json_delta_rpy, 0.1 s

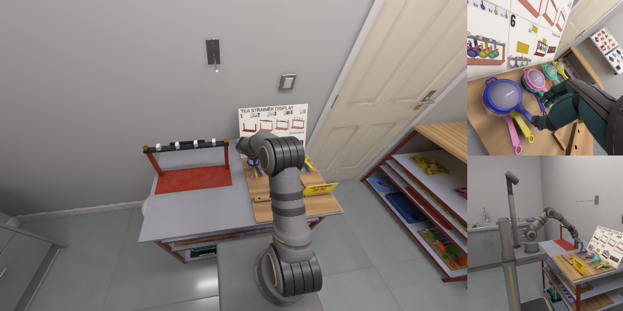R 536 -66 902, 0 0 -100, 24 -97 0, 28, tips 13 19 104, 18 60 106, 3 60 105. Base. Head -8 47. Camera 19 148 1554, 67 -9 -73, -14 -99 0

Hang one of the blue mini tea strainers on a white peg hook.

{"arm": {"position": {"x": -0.5, "y": 0.1, "z": -8.4}, "grip": 0.26, "middle": {"middle_x": 0.0, "middle_y": -1.0, "middle_z": 0.0}}}
